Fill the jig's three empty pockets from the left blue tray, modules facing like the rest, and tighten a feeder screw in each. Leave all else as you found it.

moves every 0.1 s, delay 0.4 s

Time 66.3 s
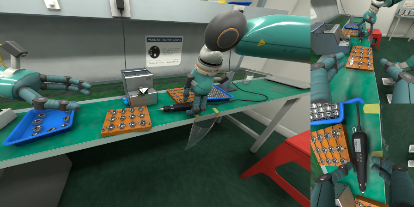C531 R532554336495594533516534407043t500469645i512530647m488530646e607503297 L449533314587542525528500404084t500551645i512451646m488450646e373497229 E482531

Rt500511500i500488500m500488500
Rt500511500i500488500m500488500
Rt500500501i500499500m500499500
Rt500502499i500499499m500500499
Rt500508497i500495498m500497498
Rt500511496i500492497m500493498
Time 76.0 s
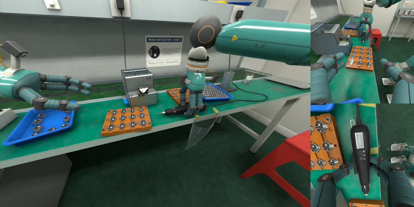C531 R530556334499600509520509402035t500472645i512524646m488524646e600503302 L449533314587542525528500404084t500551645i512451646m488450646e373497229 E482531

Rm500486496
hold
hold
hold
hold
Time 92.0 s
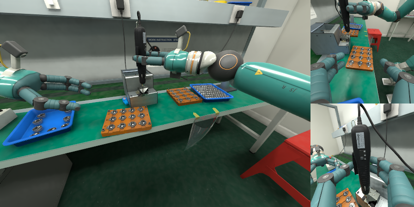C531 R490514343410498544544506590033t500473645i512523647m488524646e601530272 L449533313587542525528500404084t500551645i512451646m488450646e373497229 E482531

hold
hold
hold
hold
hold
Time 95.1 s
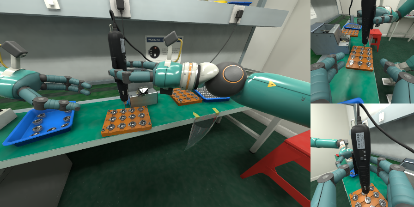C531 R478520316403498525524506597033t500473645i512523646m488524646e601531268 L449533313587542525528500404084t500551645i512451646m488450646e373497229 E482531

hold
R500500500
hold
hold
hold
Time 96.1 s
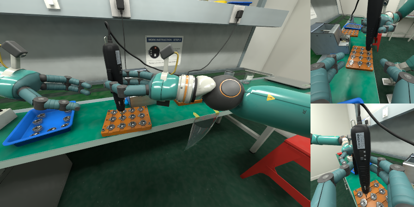C531 R477523313403498524524506597033t500473645i512523646m488524646e602530269 L449533313587542525528500404084t500551645i512451646m488450646e373497229 E482531

hold
hold
hold
hold
hold
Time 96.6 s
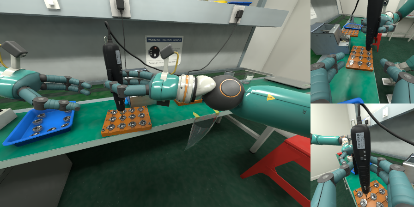C531 R477523313403498524524506597033t500473645i512523646m488524646e602530269 L449533313587542525528500404084t500551645i512451646m488450646e373497229 E482531

hold
hold
hold
hold
hold
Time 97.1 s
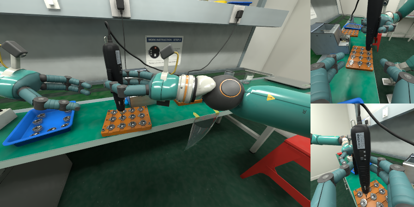C531 R477523313403498524524506597033t500473645i512523646m488524646e602530269 L449533313587542525528500404084t500551645i512451646m488450646e373497229 E482531

hold
hold
hold
R500502498
R499504497
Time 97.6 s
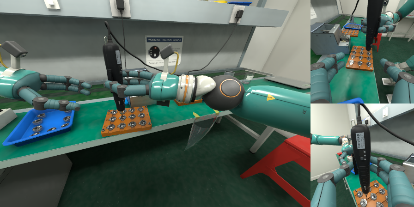C531 R477523313403498524524506597033t500473645i512523646m488524646e602530269 L449533313587542525528500404084t500551645i512451646m488450646e373497229 E482531

R499504498
R500502499
hold
hold
hold
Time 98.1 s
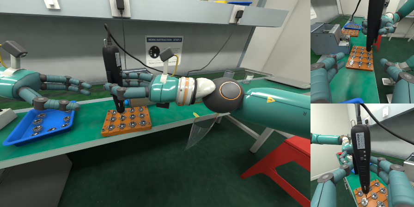C531 R477525312403498524524506597033t500473645i512523646m488524646e602530270 L449533313587542525528500404084t500551645i512451646m488450646e373497229 E482531

hold
hold
hold
hold
R500499500
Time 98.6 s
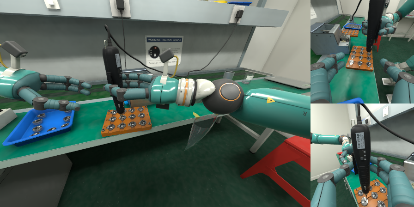C531 R477525312403498524524506597033t500473645i512523646m488524646e603529270 L449533313587542525528500404084t500551645i512451646m488450646e373497229 E482531

R500498500
hold
R500499499
R500501499
R500502500
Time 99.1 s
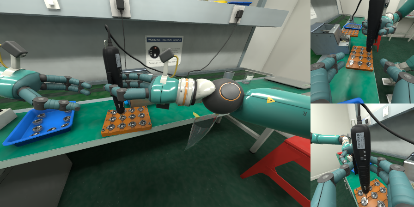C531 R477525312403498524524506597033t500473645i512523646m488524646e602530269 L449533313587542525528500404084t500551645i512451646m488450646e373497229 E482531

hold
hold
hold
hold
Ri500492498m500491498
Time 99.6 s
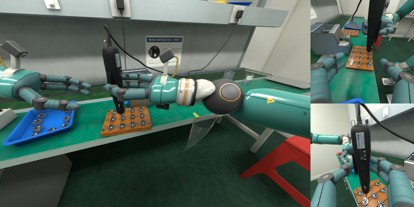C531 R477525312403498524524506597033t500473645i512523646m488524646e603529270 L449533313587542525528500404084t500551645i512451646m488450646e372497229 E482531

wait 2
R500499500
hold
R500499500
hold
R500500500
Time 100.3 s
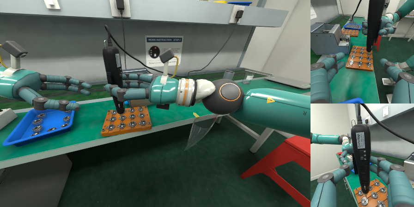C531 R477525312403498524524506597033t500473645i512523646m488524646e603529270 L449533313587542525528500404084t500551645i512451646m488450646e372497229 E482531

R500501500
hold
hold
hold
hold
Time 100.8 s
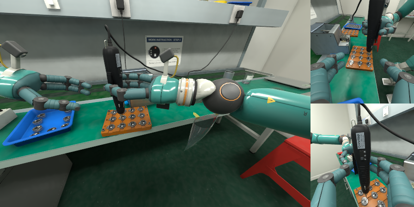C531 R477525312403498524524506597033t500473645i512523646m488524646e603529270 L449533313587542525528500404084t500551645i512451646m488450646e373497229 E482531

hold
R500500500
R500499500
hold
hold
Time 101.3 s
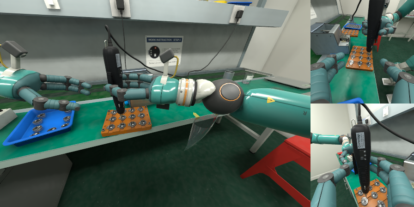C531 R477525312403498524524506597033t500473645i512523646m488524646e603529270 L449533313587542525528500404084t500551645i512451646m488450646e372497229 E482531

R500501500
hold
hold
hold
R500501500
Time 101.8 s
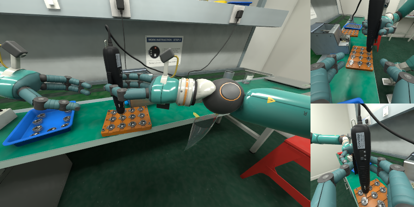C531 R477525312403498524524506597033t500473645i512523646m488524646e603529270 L449533313587542525528500404084t500551645i512451646m488450646e373497229 E482531

hold
hold
R500500500
R500499500
hold
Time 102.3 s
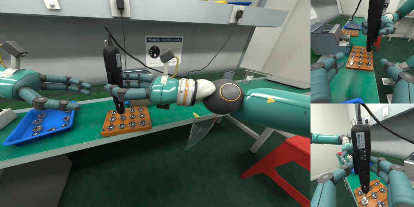C531 R477525312403498524524506597033t500473645i512523646m488524646e603529271 L449533313587542525528500404084t500551645i512451646m488450646e372497229 E482531

R499500501
R500501501
R500502500
hold
hold
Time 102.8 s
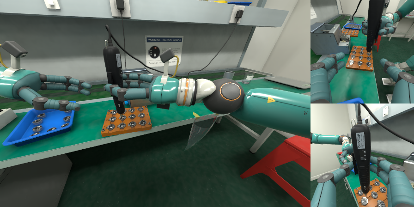C531 R477525312403498524524506597033t500473645i512523646m488524646e603529270 L449533313587542525528500404084t500551645i512451646m488450646e372497229 E482531

hold
hold
hold
hold
R500502500t500518494i500487496m500485495
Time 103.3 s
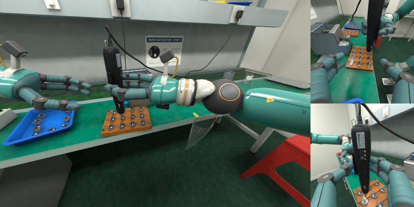C531 R477525313403498524524506597033t500473645i512523646m488524646e603528271 L449533313587542525528500404084t500551645i512451646m488450646e372497229 E482531

R500504500t500525490i500482494m500480493
R500505500t500525490i500481494
Rt500525490i500480493m500479492
R500505500m500478492
R500506500i500480493
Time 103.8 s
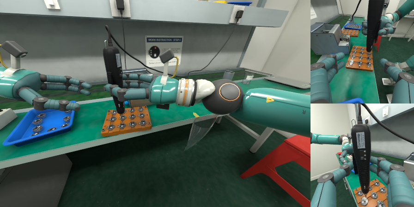C531 R477525313403498524524506597031t500475645i512523646m488523646e603528272 L449533313587542525528500404084t500551645i512451646m488450646e372497229 E482531

hold
hold
R500505499
R500505499
R500505500
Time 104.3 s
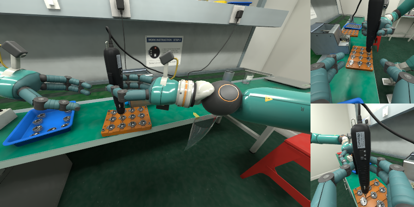C531 R477526313403497524524505597029t500476644i512522646m488522646e604526275 L449533313587542525528500404084t500551645i512451646m488450646e372497229 E482531

R500505500
R501505499499500499500
hold
R500505499
hold
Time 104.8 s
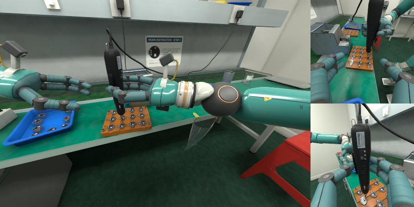C531 R477526313403497524524505597029t500476644i512522646m488522646e605523278 L449533313587542525528500404084t500551645i512451646m488450646e372497229 E482531

hold
hold
R499493499500500500500t500520493i500484495m500482494e487525468
R500488500499500499500t500516495i500487496m500485495e482533457
R504480507500503500500t500514496i500488497m500487496e484522470
